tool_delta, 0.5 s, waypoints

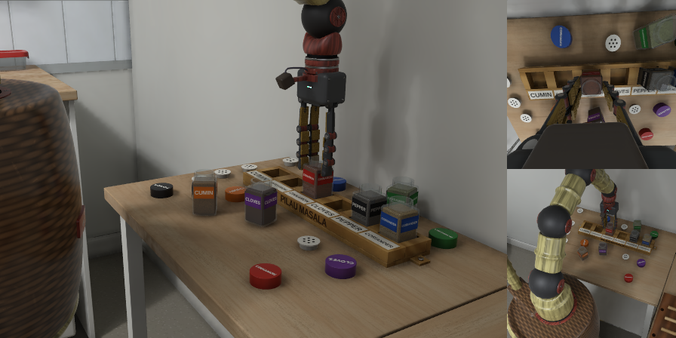R 129 322 1043, 0 100 0, 51 0 -86, 45. Base. Camera 416, 0 31 95, 100 -1 0

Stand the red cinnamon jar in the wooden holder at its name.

R499500512500500500510 B500500500
